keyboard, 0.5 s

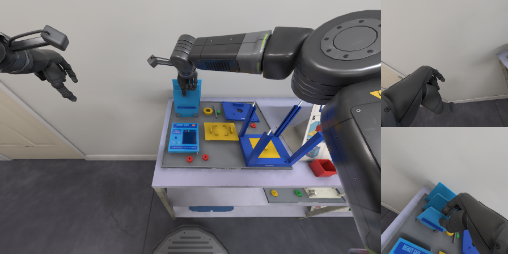R -27 315 501, 0 100 3, 2 -3 100, 1, tips 15 38 124, 21 53 125, 4 54 125, -13 53 122, -27 52 110. L -346 197 342, -9 97 24, 33 26 -91, 40, tips 15 -9 125, 15 -85 125, 6 -44 74, -10 -40 66, -21 -39 59. Base. Head 0 38. Camera 470, 0 73 68, 100 0 0

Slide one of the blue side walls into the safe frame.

R> r13 x1 thumb 1 3 -2 index 0 -3 -1 middle 0 -2 -1 ring 0 -1 0 little 0 -1 -1 L> x1
